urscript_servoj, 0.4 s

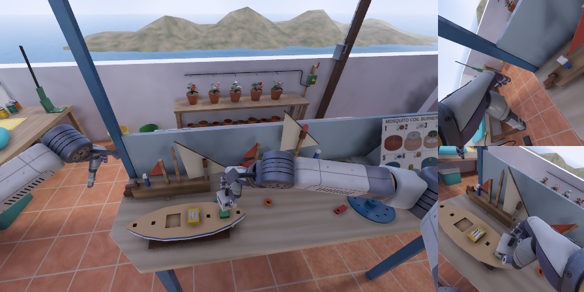R joints 72 52 -80 127 51 -62 72, 473 -81 178, -8 29 -95, 97 25 0, 28, tips 15 14 124, 15 72 125, 6 44 67, -9 40 60, -20 37 57. L joints 62 54 -57 100 39 -83 33, 618 350 196, -1 32 -95, -100 -2 1, 96, tips 15 12 123, 21 -106 124, 4 -106 125, -13 -107 122, -28 -104 102. Torso joints 767. Base. Camera 136 -12 641, 78 -11 -61, -13 -99 0
servoj([1.2492, 0.9022, -1.4041, 2.2232, 0.8902, -1.0871, 1.2589]) # right
rq_move(180) # right
set_thumb([0.015, 0.014, 0.124]) # right
set_index([0.015, 0.072, 0.125]) # right
set_middle([0.006, 0.044, 0.067]) # right
set_ring([-0.009, 0.040, 0.060]) # right
set_little([-0.020, 0.037, 0.057]) # right
servoj([1.0813, 0.9382, -0.9996, 1.7521, 0.6863, -1.4563, 0.5799]) # left
rq_move(0) # left
set_thumb([0.015, 0.012, 0.123]) # left
set_index([0.021, -0.106, 0.124]) # left
set_middle([0.004, -0.106, 0.125]) # left
set_ring([-0.013, -0.107, 0.122]) # left
set_little([-0.028, -0.104, 0.102]) # left
set_torso([0.767])
set_base([0.000, 0.000, 0.0000])

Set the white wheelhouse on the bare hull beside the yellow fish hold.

servoj([1.2091, 0.5128, -1.4401, 2.1210, 0.6497, -1.3674, 1.5884]) # right
rq_move(219) # right
set_thumb([0.016, 0.032, 0.121]) # right
set_index([0.017, 0.054, 0.121]) # right
set_ring([-0.010, 0.040, 0.059]) # right
set_little([-0.019, 0.037, 0.058]) # right
servoj([1.0809, 0.9396, -0.9988, 1.7535, 0.6874, -1.4557, 0.5803]) # left
set_base([0.000, 0.000, 0.0001])
